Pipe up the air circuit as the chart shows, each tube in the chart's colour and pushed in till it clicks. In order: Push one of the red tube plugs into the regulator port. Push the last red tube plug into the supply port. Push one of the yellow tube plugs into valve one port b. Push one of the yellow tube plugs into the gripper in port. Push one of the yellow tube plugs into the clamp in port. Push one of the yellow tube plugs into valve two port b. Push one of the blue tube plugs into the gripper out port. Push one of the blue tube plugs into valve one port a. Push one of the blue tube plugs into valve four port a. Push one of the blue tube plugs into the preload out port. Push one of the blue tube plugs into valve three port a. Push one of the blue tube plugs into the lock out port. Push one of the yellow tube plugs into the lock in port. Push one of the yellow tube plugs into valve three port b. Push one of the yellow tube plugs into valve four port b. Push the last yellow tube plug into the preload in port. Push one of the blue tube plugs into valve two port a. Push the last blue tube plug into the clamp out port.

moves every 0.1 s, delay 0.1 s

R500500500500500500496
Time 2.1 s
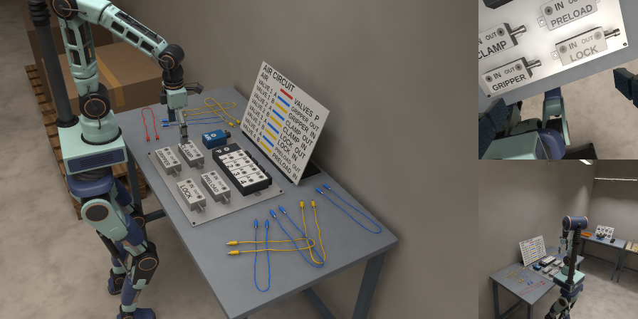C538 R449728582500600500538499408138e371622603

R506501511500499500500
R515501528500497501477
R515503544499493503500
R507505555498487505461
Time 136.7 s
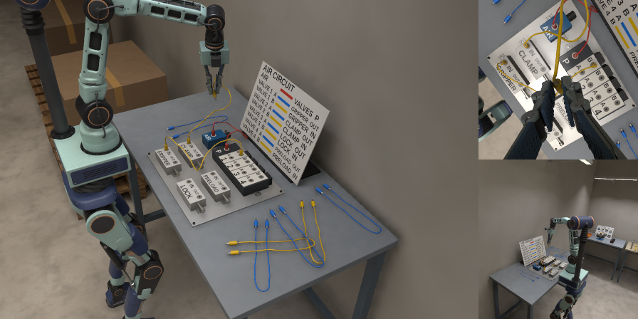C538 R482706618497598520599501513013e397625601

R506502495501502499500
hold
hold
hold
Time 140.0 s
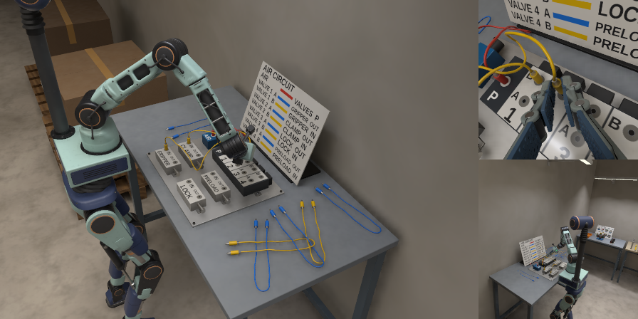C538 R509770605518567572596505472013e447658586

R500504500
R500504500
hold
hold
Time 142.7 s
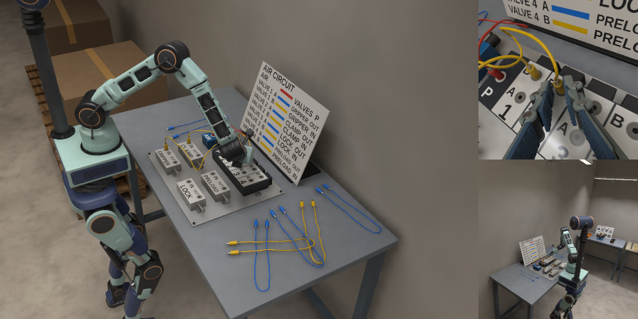C538 R509773605518567572596505472023e448659586

R499495495
R497485487500500498500
R495477480499500497500
R493474478499500497500
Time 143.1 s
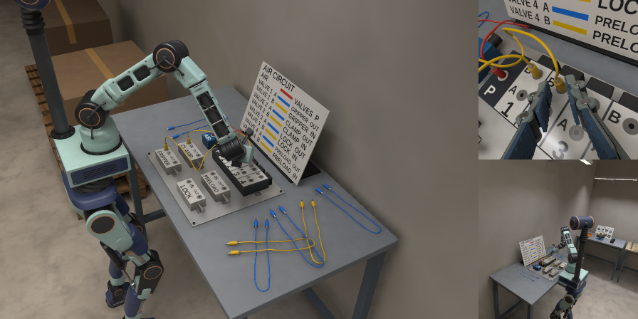C538 R508769601519567572596503472023e445656584

R493472481499501498500
R492468486498501499500e482480504
R486464501495501501500
R478464523490504504500
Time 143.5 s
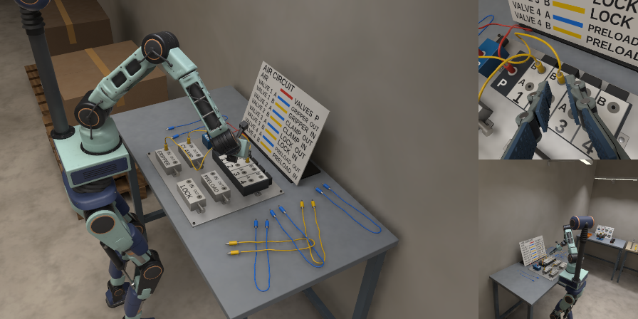C538 R504754595522570568596499470023e436646586

R471468539486506506503
R468476548484507507500
R468484549483507508503
R469490549482507509500
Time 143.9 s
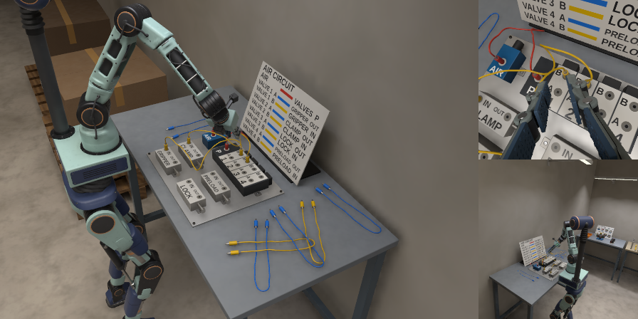C538 R490743614521585548592500460028e409629599

R469494549481508510500
R470496550480509510500
R470498549481509511500
R469500551481510513500
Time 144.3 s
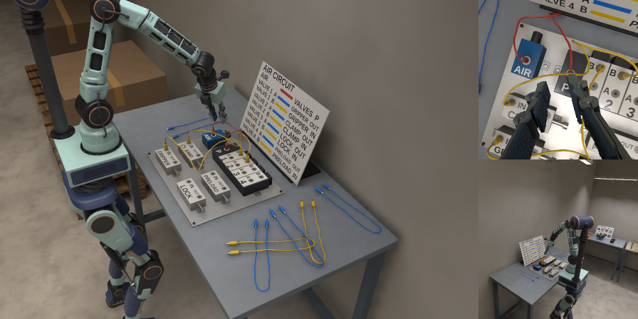C538 R479741633514596523587500450028e396625607

R469504550480510513503
R468506551481510514500e510518552
R468508552482510515500
R468511552483510515500
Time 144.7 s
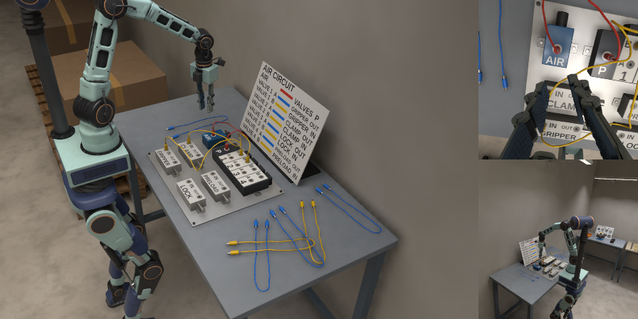C538 R465742655496600494579500438031e400633627

R469515551484510515500
R469519550486509514500
R469524550488508514500
R471530548490507513500
